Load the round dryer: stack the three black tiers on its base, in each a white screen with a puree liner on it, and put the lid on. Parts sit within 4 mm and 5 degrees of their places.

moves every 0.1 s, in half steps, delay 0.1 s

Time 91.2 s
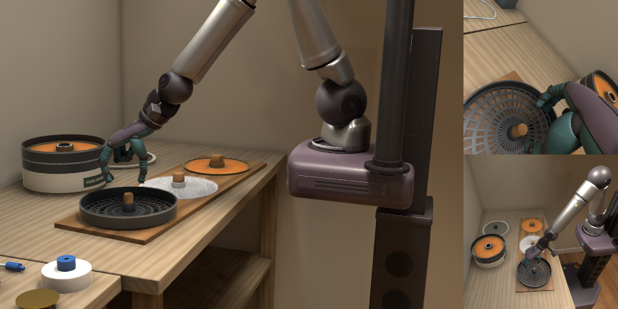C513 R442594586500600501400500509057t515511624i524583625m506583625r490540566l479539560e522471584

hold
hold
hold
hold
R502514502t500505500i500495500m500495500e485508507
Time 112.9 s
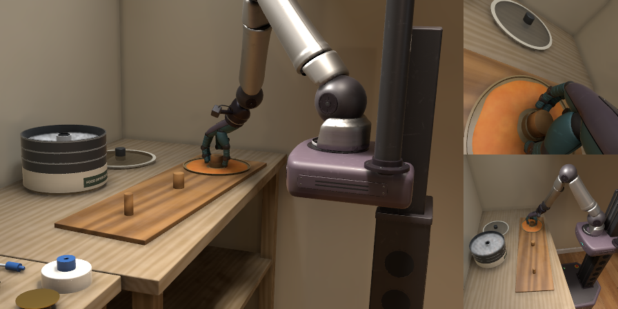C513 R491610695500600500430500572052t515512624i524579625m506580626r490540566l478539559e518483632

Rt500504500i500495500m500494500
R500500498t500504500i500495500m500495500
Rt500504500i500495500m500494500
Rt500501500i500499500m500499500
R502500498t501509499i499497499m500496498r500500499
Rt501518497i499493498m500493497r500500497l501501498
Rt502523496i499490498m500490497
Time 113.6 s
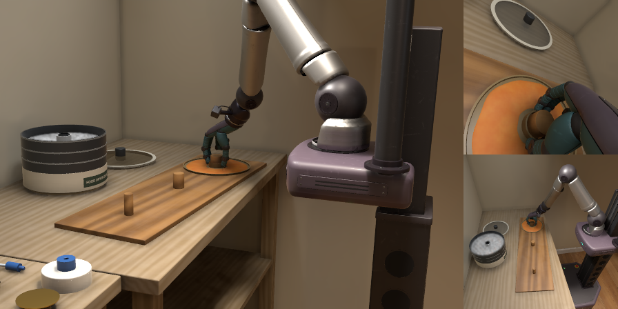C513 R491610695500600500430500572042t515516624i524573625m506573625r490540565l478539559e518483632

Rr500500497l501501497
Rt501522495i499489498m499489497r500500497
R502498500m499488497l500500498
R502492500r500500497l500500498
R502484500
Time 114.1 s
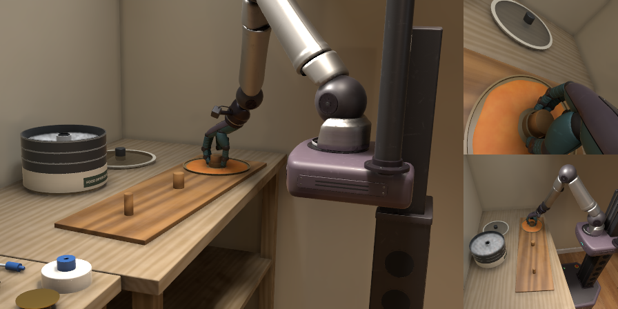C513 R491610695500600500430500572040t515518624i524572625m506573625r490540561l479540555e518483632

R502472498r500501497l500501498
R502460498
R502448498l500501498
R500438500r499501498l500501498
R496428498
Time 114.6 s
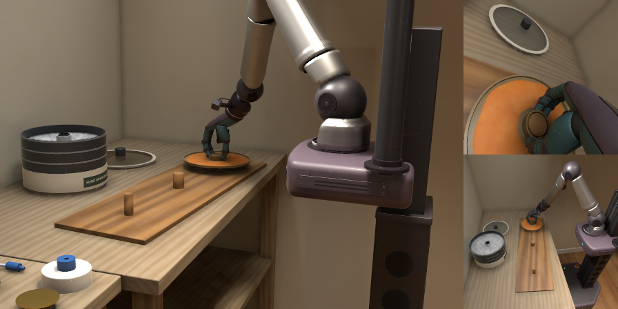C513 R491602695500600500430500572040t515518624i524572625m506572626r490541557l478541552e525478630

R487418493500498500500
R462408482500494500500
R438404472500492498500
R411412459500488498500
R394424452500486500500
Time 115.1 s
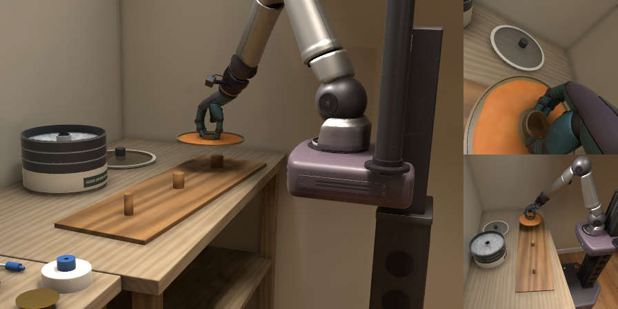C513 R484587692500600500428500569040t515517624i524572625m506572626r490542556l478542551e531471622

R383440447500486500500
R375452444500484500500
R371462442500484500500
R369470439500484500500
R369478439500484500500
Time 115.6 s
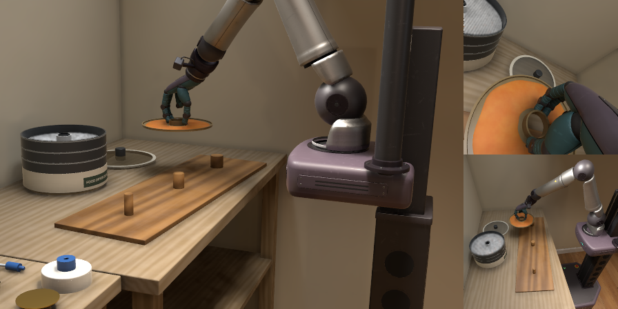C513 R457576681500600500420500560040t515518624i524572625m506572626r490542556l478542551e520473606

R367482439500484500500
R367486441500484502500e441536468
R367486439500484502500e442540474
R367486439500482502500e442544476
R367486439500482502500e440550478
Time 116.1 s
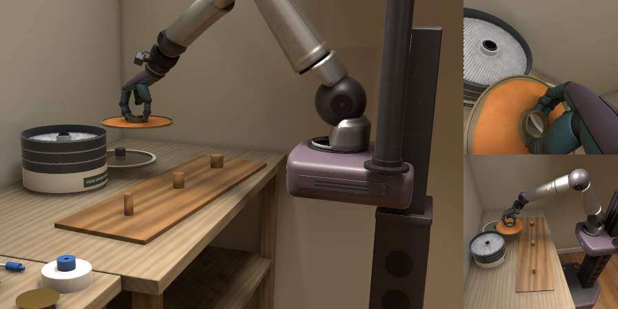C513 R430573669500600500414500551040t515518624i524572625m506572626r490542556l478542551e508480599

R367486441500482500500e438554480
R369488441500484500500e437560486
R371490444500484500500
R377494444500484502500e435576486
R390500449500486502500
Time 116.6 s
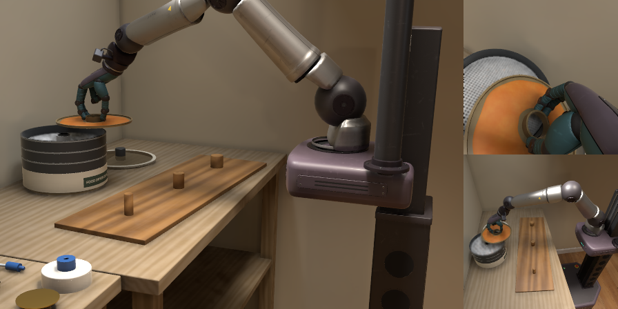C513 R406571659501600500409501542040t515518624i524572625m506572626r490542556l478542551e498489597

R408506457500488502500
R435514470
R460518482500494502500
R481514492
hold
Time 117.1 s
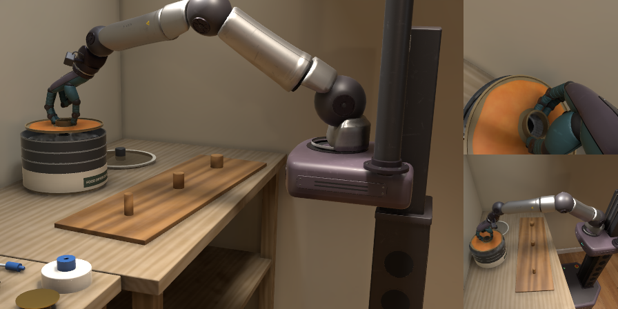C513 R390573652500600500406500535040t515518624i524572625m506572626r490542556l478542551e489501595

hold
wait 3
R504498502
R506498505
hold
hold
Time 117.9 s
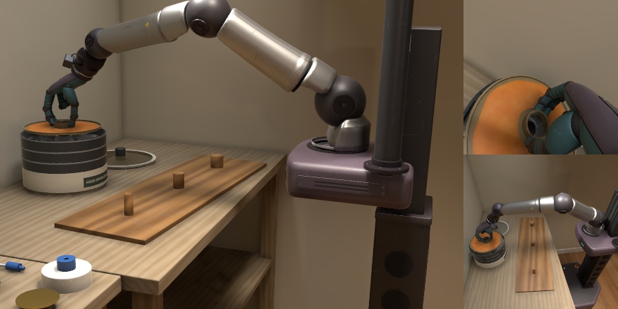C513 R390574652500600500406500535040t515518624i524572625m506572626r490542556l478542551e488502596

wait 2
R502504500502500500500
R504512498
R504526498
R504536500502500500500
R502540500
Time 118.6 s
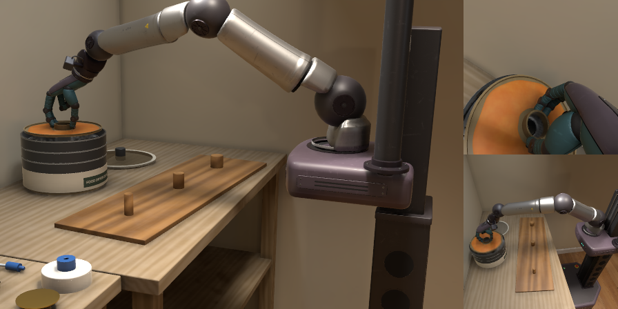C513 R390576652500600501406500535040t515518624i524572625m506572626r490542556l478542551e487503595

R502536500
R502524500
R502516500
hold
hold
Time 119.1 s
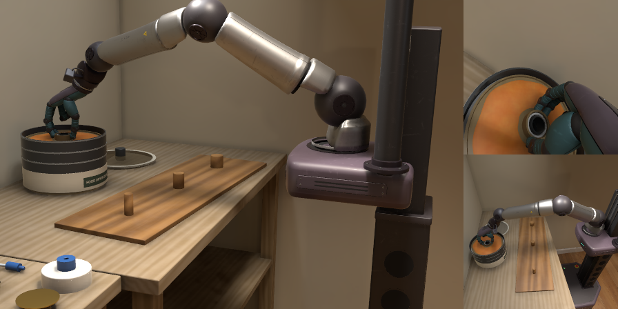C513 R390583652500600502406499535040t515518624i524572625m506572626r490542556l478542551e486505595

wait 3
Rt500511498i499494499m500494498
R504496500t500501500i500499500m500499500
R504492500t500498500i500502500m500502500
R504486502t500497500i500504500m500504500
R504476502t500494500i500509500m500510500r500499502l500499501
R504466504m500508500r500499506l500500503
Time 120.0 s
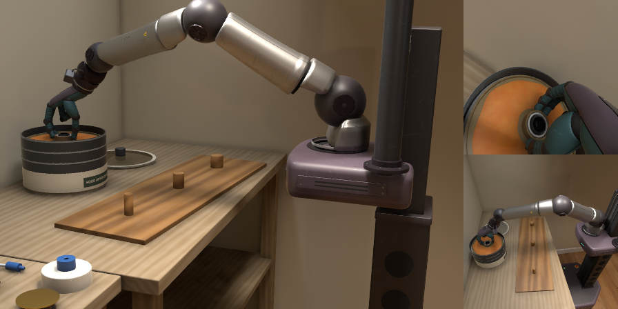C513 R390582652500600502406499535045t515515624i524574625m506575626r490542556l478542551e486505595

R507456513500502500500t500498500m500504500r500499505l500499503
R513452531500506500500t500501500i500501500l501498506
R526456565500510500500r500500502e509486531
R539468596500514502500r500500502
R549482623498518500500r500500502l500500502
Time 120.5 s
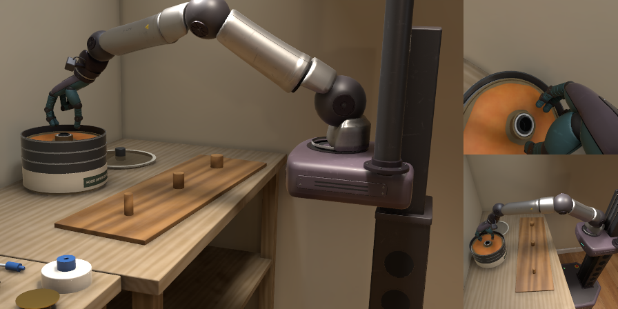C513 R391575656500600502407499537055t515511624i524582625m506582626r490541562l479539557e488503596

R555496636498520500500r500500502
R557506642498522500500r500500502
R557512644500522500500r500500502e501522576
R559518644500522500500
R557524644500522500500
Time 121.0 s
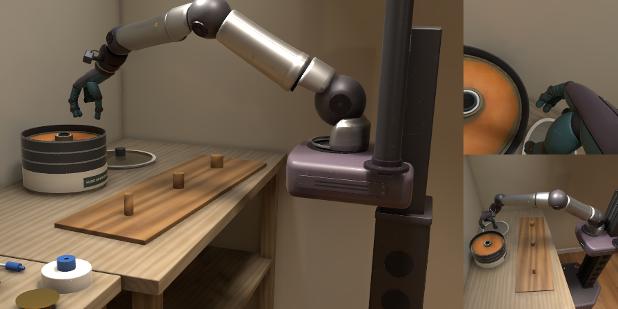C513 R401574681500600501413500549055t515512624i524582625m506582626r490540565l478539559e488504609

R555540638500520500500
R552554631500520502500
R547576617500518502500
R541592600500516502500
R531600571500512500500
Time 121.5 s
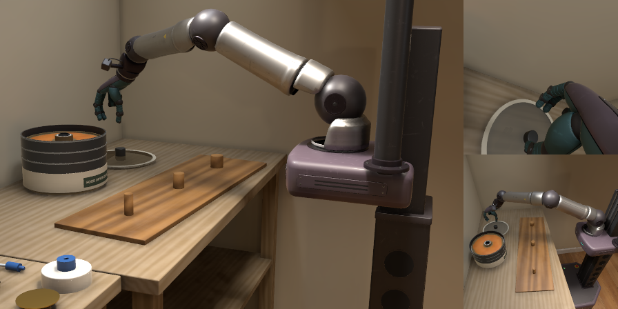C513 R412582709500600500421500561055t515512624i524582625m506582626r490540566l478539559e489513625

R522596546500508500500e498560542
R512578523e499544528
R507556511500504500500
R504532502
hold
